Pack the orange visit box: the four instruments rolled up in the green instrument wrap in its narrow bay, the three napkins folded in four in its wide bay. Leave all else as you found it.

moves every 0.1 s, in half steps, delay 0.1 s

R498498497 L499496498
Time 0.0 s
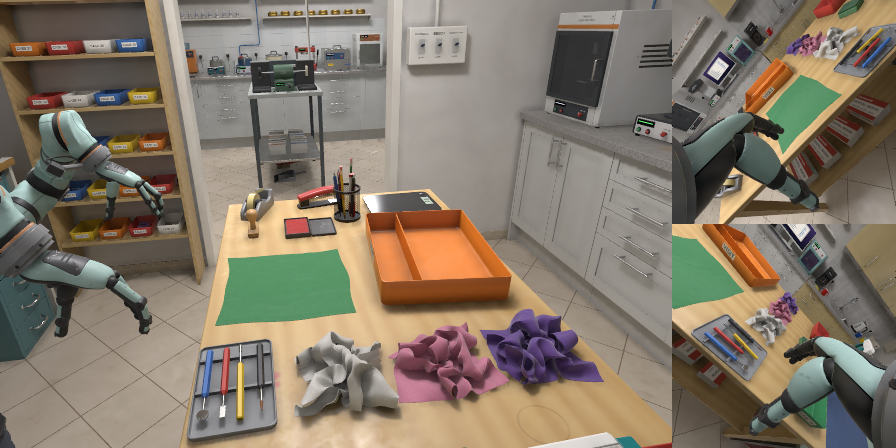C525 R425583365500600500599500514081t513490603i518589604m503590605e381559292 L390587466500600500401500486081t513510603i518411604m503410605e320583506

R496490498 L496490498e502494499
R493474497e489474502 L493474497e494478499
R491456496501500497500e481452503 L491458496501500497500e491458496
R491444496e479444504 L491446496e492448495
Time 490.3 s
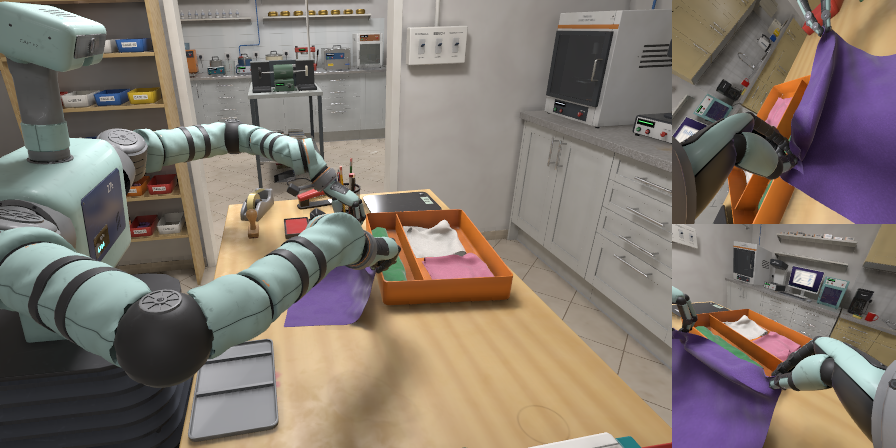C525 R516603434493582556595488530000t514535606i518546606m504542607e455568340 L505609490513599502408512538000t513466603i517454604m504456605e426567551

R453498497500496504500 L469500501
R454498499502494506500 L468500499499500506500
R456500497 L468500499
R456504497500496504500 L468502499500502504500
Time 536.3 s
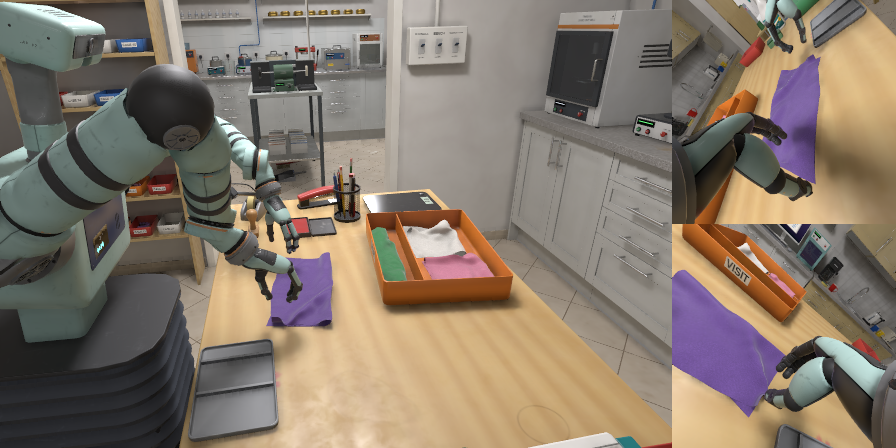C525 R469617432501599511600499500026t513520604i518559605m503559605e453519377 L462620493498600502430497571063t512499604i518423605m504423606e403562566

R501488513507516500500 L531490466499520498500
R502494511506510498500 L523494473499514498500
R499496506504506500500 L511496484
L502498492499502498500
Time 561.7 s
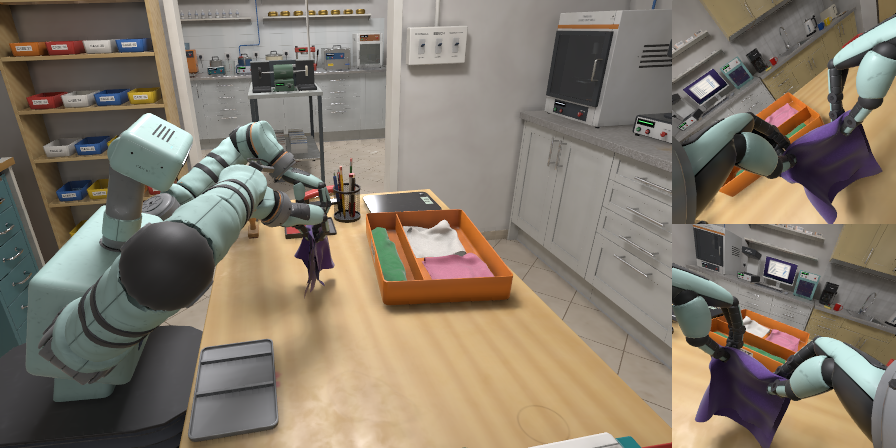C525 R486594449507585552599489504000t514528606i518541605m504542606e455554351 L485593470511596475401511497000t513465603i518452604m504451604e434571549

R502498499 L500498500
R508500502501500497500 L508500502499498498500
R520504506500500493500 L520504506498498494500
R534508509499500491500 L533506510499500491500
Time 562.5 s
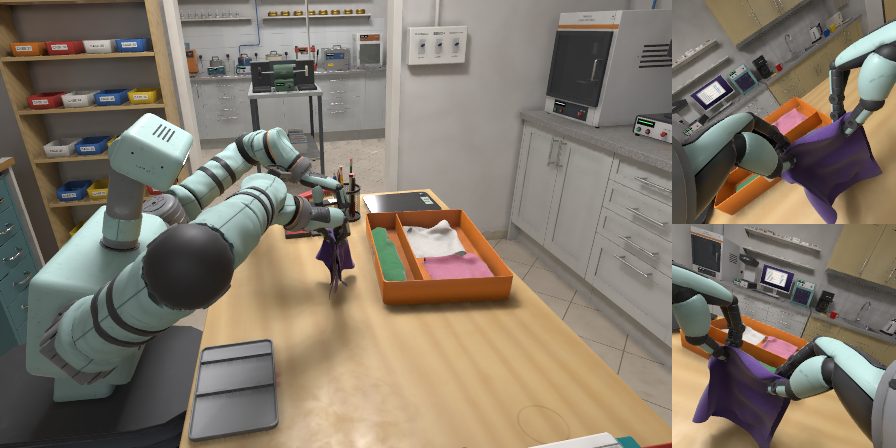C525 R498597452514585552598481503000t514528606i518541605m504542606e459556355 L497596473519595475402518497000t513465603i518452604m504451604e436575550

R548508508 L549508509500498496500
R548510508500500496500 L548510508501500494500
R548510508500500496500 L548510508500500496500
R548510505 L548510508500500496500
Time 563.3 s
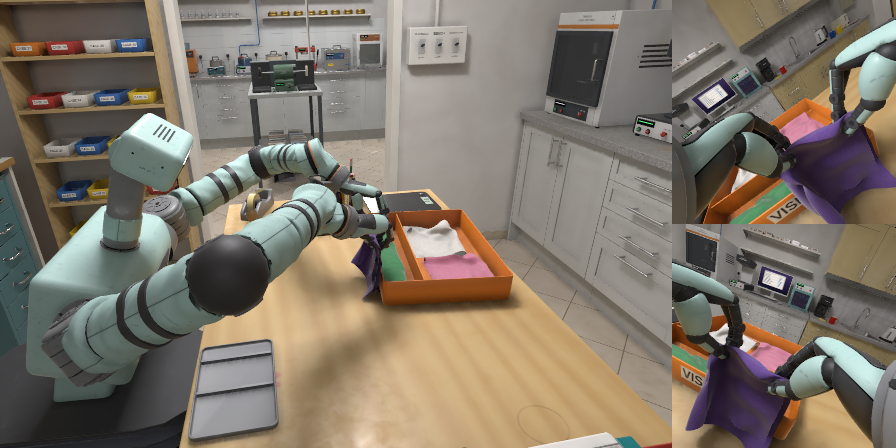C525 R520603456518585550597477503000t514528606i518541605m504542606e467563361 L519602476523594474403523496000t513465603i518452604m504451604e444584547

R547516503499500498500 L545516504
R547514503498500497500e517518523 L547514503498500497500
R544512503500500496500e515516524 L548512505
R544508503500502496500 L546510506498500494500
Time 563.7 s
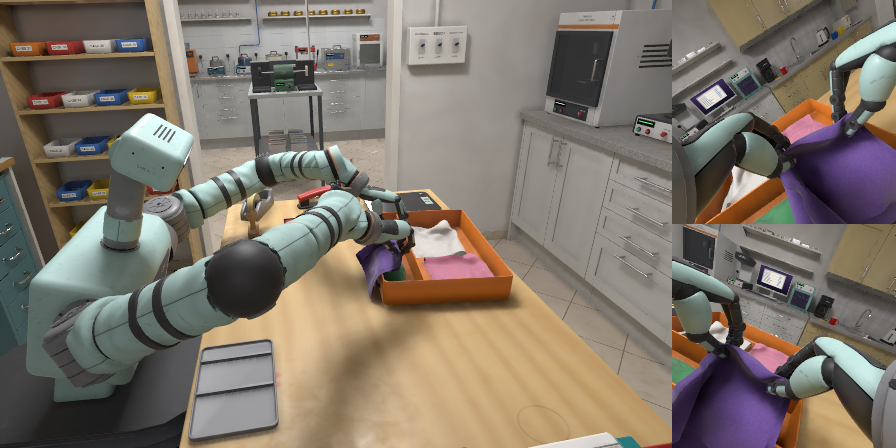C525 R530606456519585549597476504000t514528606i518541605m504542606e470567365 L529605477524593473403524496000t513465603i518452604m504451604e448588543

R547508503498502494500 L545510504
R547508503498500494500 L548508505498500494500
R547508503500500493500 L548508505497500492500
R547508503500502493500 L547508503497500492500
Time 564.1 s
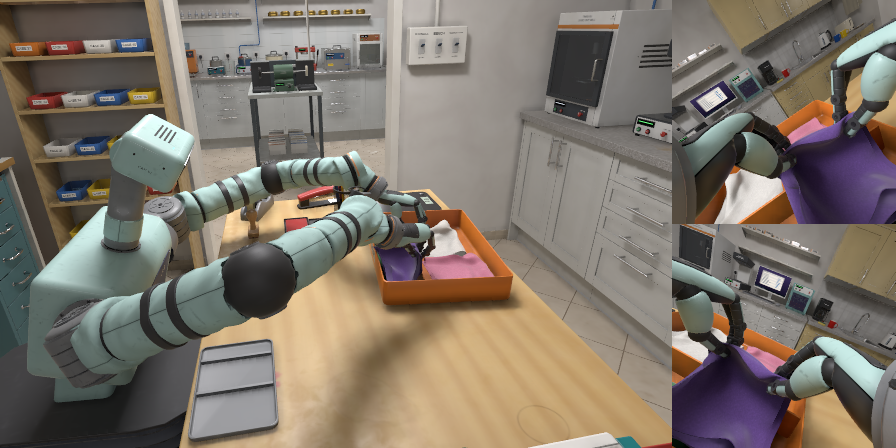C525 R542609458522585548596473504000t514528606i518541605m504542606e473570370 L542609478527592472404527497000t513465603i518452604m504451604e453592539

R545508504499502491500 L546510506498500489500
R547508503499500491500 L546510506498500489500
R544508503499500491500 L544508505496500490500
R534506502499502491500 L535506503497500492500
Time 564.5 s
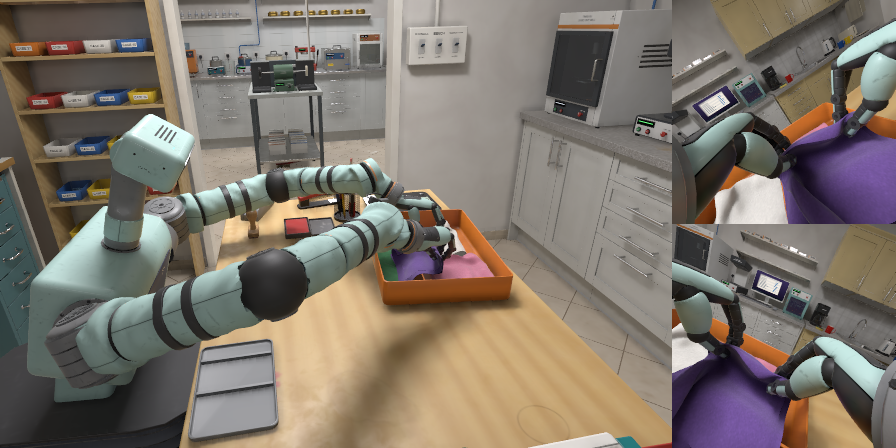C525 R553612459527584547594467504000t514528606i518541605m504542606e476575375 L553611479532590470406533497000t513465603i518452604m504451604e456597534

R523502499 L523504502498500494500
R509498499 L510498501
L500496500499500498500
hold
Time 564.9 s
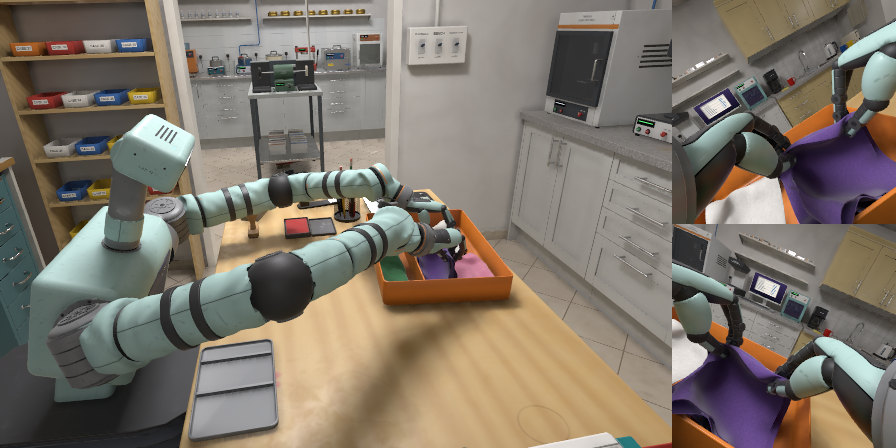C525 R558613459530583546594465503000t514528606i518541605m504542606e477578378 L558613480535588469407535496000t513465603i518452604m504451604e458599531

hold
L497496499
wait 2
R502500499499500498500 L502498499499500498500
R509502499500500496500 L507500500
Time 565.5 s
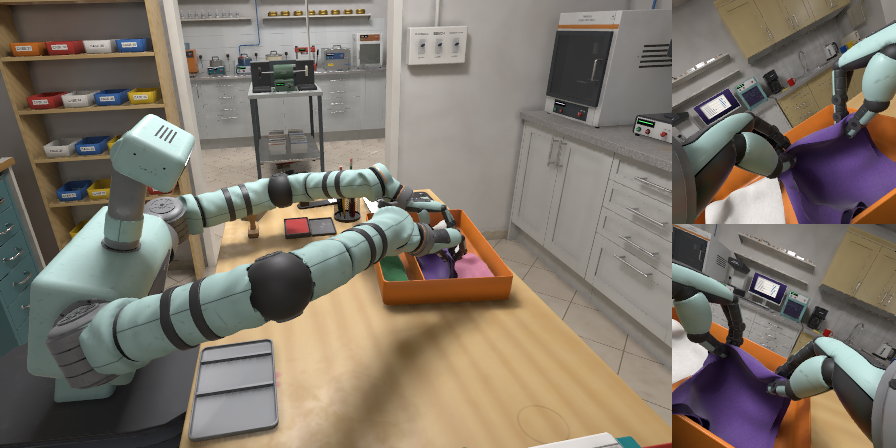C525 R558613459530583546593465503000t514528606i518541605m504542606e477578378 L558613480535588469407536496000t513465603i518452604m504451604e458599531

R517506501500500496500 L515506502500500496500
R523510502500500496500 L523510502498500494500
R526512500498500494500 L525512503498500494500
R526514500500500493500 L525512503500500493500
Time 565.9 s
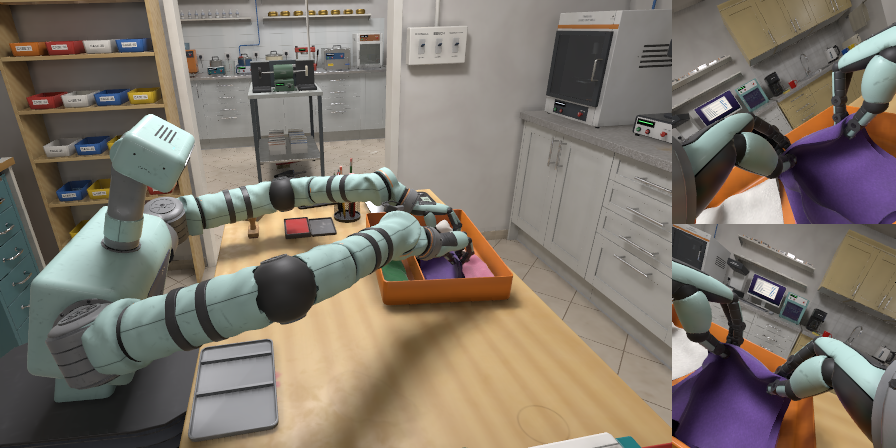C525 R562615460532583546593462503000t514528606i518541605m504542606e478581381 L562615480537587468408538496000t513465603i518452604m504451604e460601529

R524514501500502493500 L524514501500500493500
R523514502498502494500 L523516502498500494500
R523516502497500495500 L523516502
R522516500498500497500 L524516504498500497500
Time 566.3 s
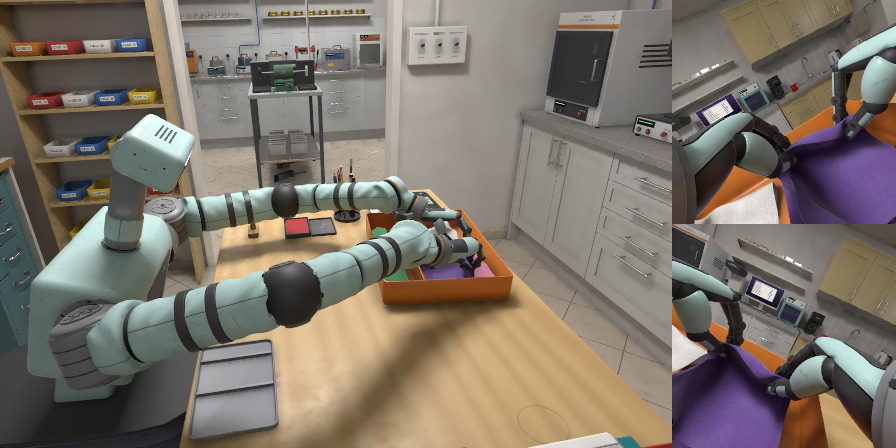C525 R569619460537582544591458503000t514528606i518541605m504542606e480585386 L569619481541585467409542496000t513465603i518452604m504451604e462604524

R519514500 L518514503
R512510500499502498500 L512510500499500498500
R503504498 L504504500
R498500497501500497500 L497498499501500497500
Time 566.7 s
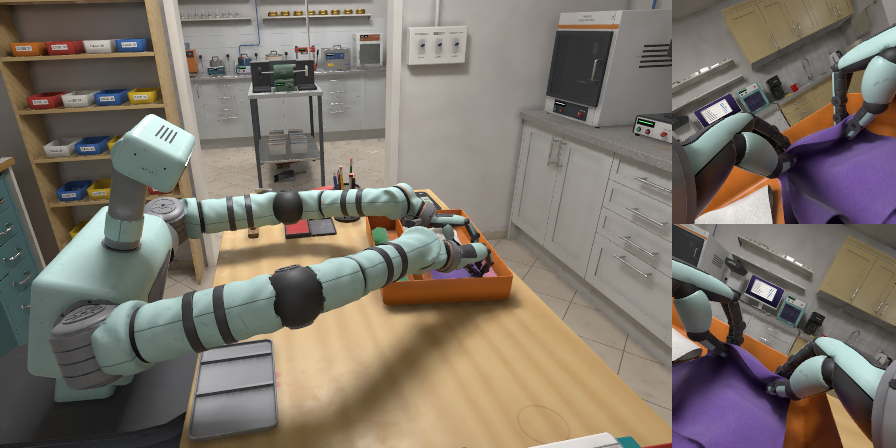C525 R574623461537582543590457503000t514528606i518541605m504542606e480590391 L574622481542584466410543496000t513465603i518452604m504451604e464606518

L493496500
hold
hold
R502500499 L498500501
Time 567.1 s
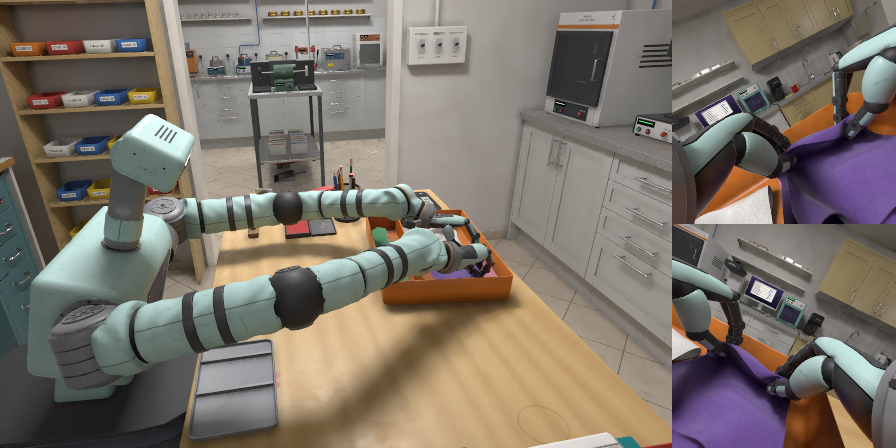C525 R574623461538581544590456503000t514528606i518541605m504542606e480591391 L574623481542584466410544496000t513465603i518452604m504451604e464606518

R507502500 L502502499
hold
L496496500
hold
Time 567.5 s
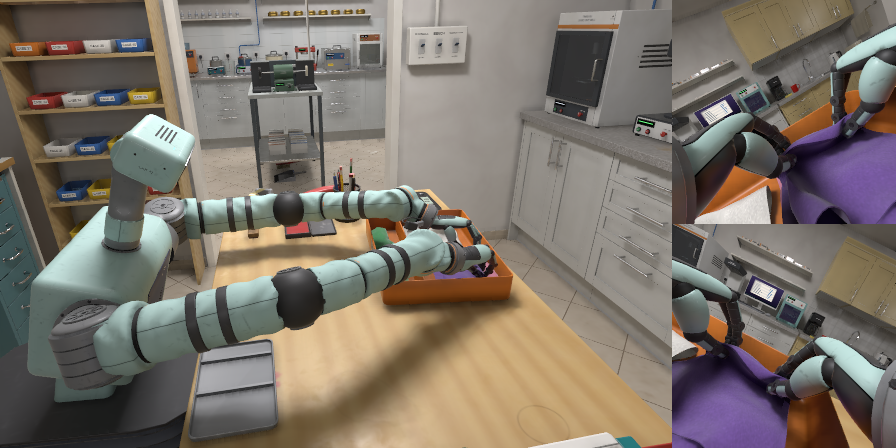C525 R576623461538582544590456503000t514529606i518541605m504542606e480592393 L575623481542584466410544496000t513465603i518452604m504451604e464606516

hold
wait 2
R493498497 L492496498
R492498498 L490496499
R492498498
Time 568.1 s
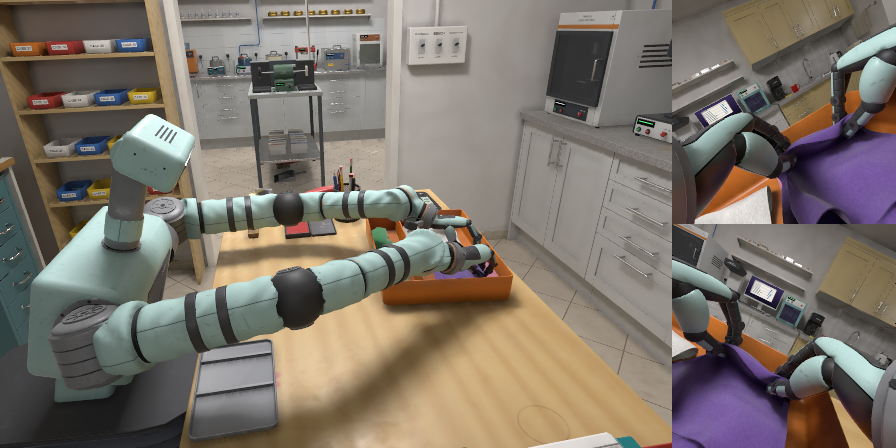C525 R576623461538581544590456503000t514529606i518541605m504542606e480592393 L575623482542584466410544496000t513465603i518452604m504451604e464606516

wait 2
R493498497
Rt500518494i498491497m500494497 Lt501494497i499505498m500502499
Rt500508497i499501500m499503499 Lt500502500i500499500m500497500
Rt499496498i500514501m499513499 Lt500512502i500491501m500491501
Rt499490499i500517501m500514500 Lt499516502i500488501m500489501
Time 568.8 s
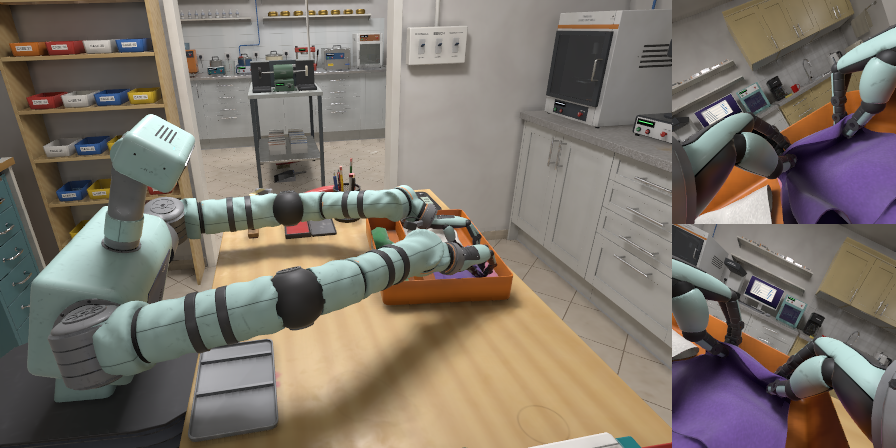C525 R575623461538581544590456503001t513529606i517542605m504543606e480592393 L575623482542584466410544496001t513465602i518452604m504451604e464606517

Rt499488499i500517498m500514499 Lm500492501
Rt500492500i500510499m500508500
Rt500497500i500504500 Lt500503500
Rm500501500
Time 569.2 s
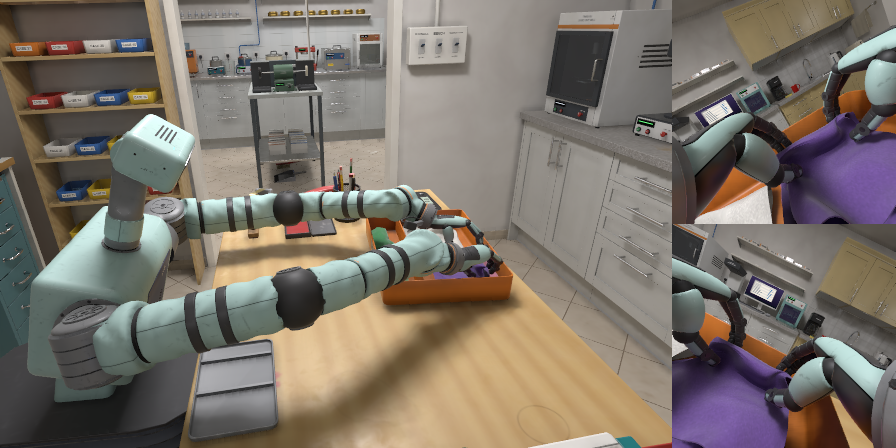C525 R575624461538581544590456503027t512519604i518559605m503559605e481592393 L575623482542584466410544496027t512480604i518441605m504441605e464606517

Ri500499500
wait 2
R497492499 L496490498
R502486499 L499484498
R503484498 L501484502
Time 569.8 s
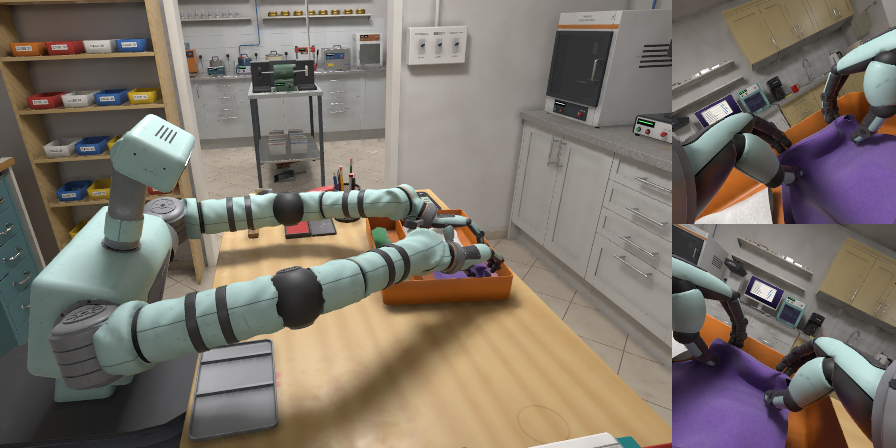C525 R576623461538581544590456503028t513518605i518559605m503559605e480592393 L575622482542584466410544496028t512481604i518440605m504440605e464606516

R502486499 L501486502
R499492498 L497490499500500500500
hold
R493496497
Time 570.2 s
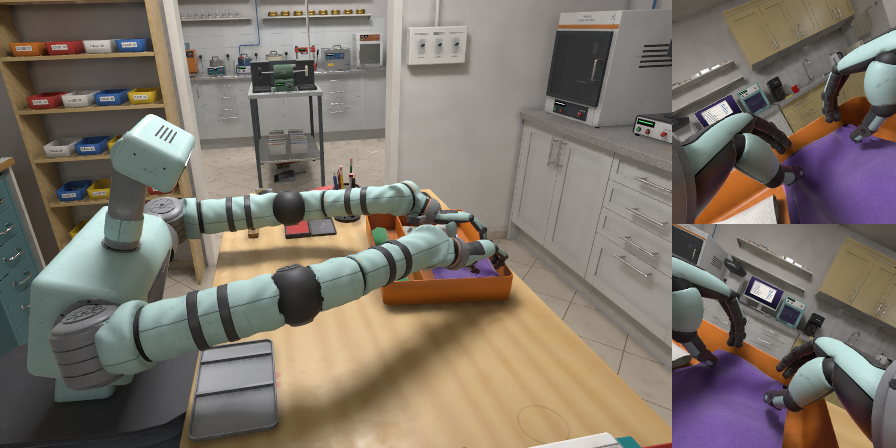C525 R578621461538581544590456503028t513518605i518559605m503560605e480593396 L576620482542584465410544496028t512481604i518440605m504440605e465604513

hold
hold
hold
L492496498
R492496498
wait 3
R486480493497502502500 L481482500501500502500
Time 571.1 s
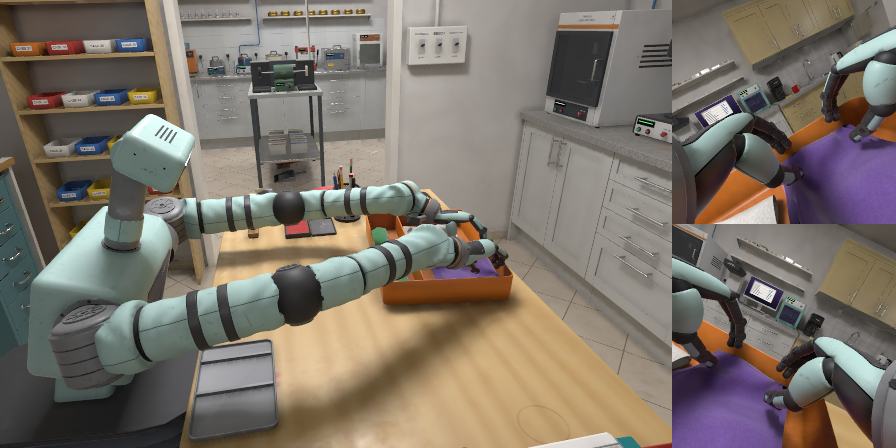C525 R578621461538581544590456503028t513518605i518559605m503560605e480593396 L576620482542584466410544496028t512481604i518440605m504440605e465604513

R475462487492502503500 L471464502505498504500e493478523
R464448480489502505500 L458448505509498506500
R454440472485502510500 L447440506511498510500
R445442466481502515500 L439442505514500515500
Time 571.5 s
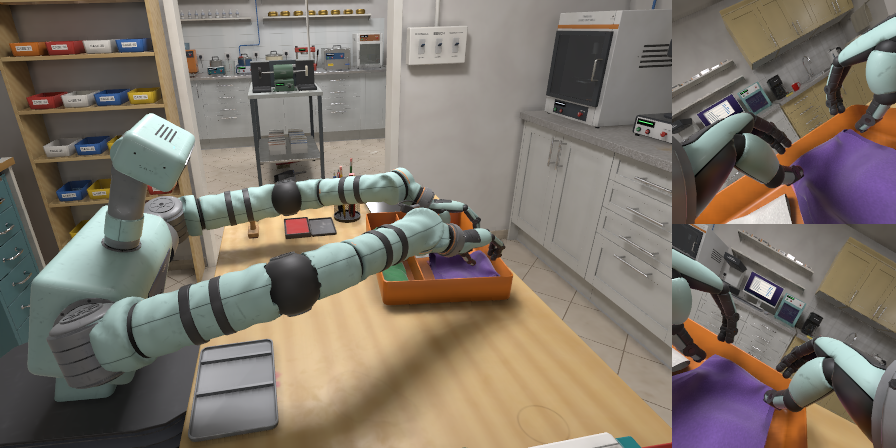C525 R573613458536585538591459504028t513518605i518559605m503560605e479585392 L570613483540587470409541497028t512481604i518440605m504440605e463600519

R442448461479502516500 L437448505516502518500
R441454457477500517500 L436454503516504518500
R440458455477500517500 L434456504516504518500
R439462453479500518500 L434460504516504518500
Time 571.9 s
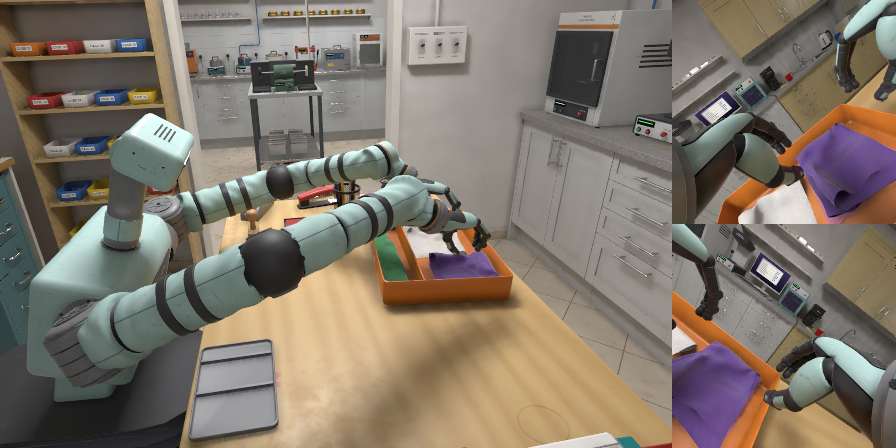C525 R561602449527593523595470509028t513519605i518559605m503560605e475572384 L557603485529594480405530502028t512481604i518440605m504440605e459591527

R438464452479500518500 L437464505518506517500
R440468451479500516500 L438468507518506517500
R443472448479500516500 L439472505516506518500e488464503
R454478458483500514500 L451476505514506515500e488474503
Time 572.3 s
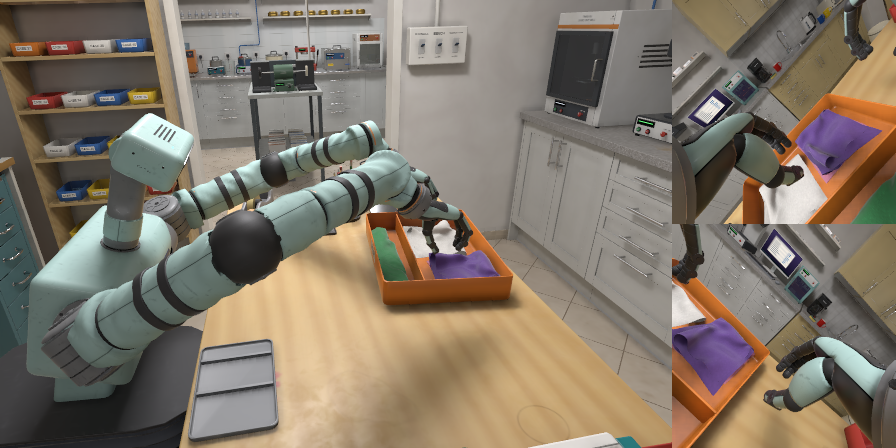C525 R548596438516598509598483512028t513519605i518559605m503560605e469561376 L543596487517598492402518508028t512481604i518440605m504440605e456585531

R466484469488500510500 L464482504511504510500e496484498
R482494483 L481494503506502506500
L493494500502502503500
R497498499
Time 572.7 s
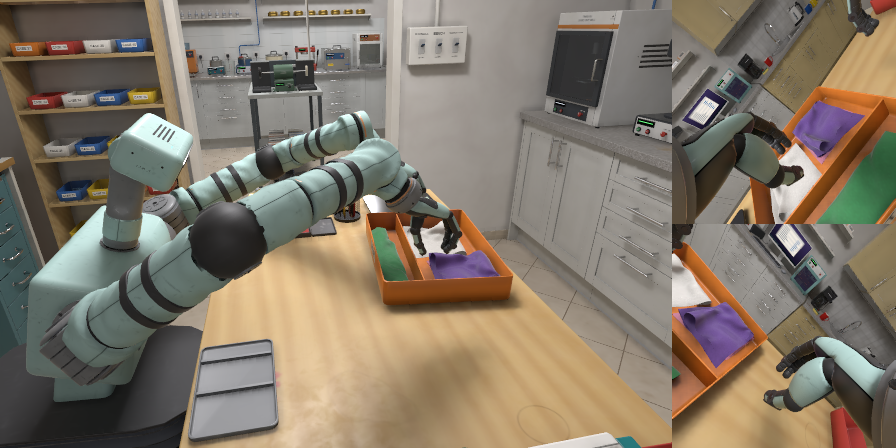C525 R542593432511599502599489513028t513519605i518559605m503560605e465557372 L537594488511599498401511512028t512481604i518440605m504440605e453580532

hold
L496496498
hold
L499496498
R500496500 L502496499
